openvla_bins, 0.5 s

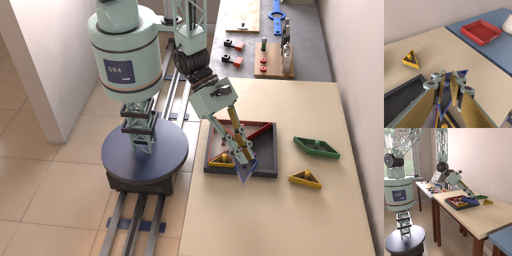R 163 83 1184, 48 87 2, -79 45 -41, 14. Camera 1015, -4 -72 -69

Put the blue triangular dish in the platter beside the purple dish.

148 116 139 130 181 179 0
